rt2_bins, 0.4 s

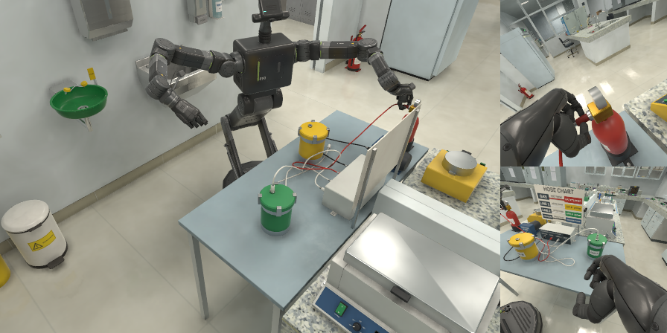R 399 -473 310, -18 49 -85, 94 34 0, 15, tips 18 26 107, 17 68 108, 6 44 75, -10 40 66, -21 39 59. L 541 514 215, 21 21 -96, 31 -94 -14, 4, tips 16 -34 106, 18 -60 108, 6 -46 63, -10 -44 56, -22 -42 51. Base. Camera 1627 -798 1126, -70 31 -64, 40 91 0

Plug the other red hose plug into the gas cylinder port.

0 128 128 128 128 128 128 214 128 128 128 128 128 128 128 128 128 128 128 128 128 128 128 128 128 128 128 128 128 211 128 136 129 127 120 128 128 129 132 128 131 131 129 130 131 128 128 128
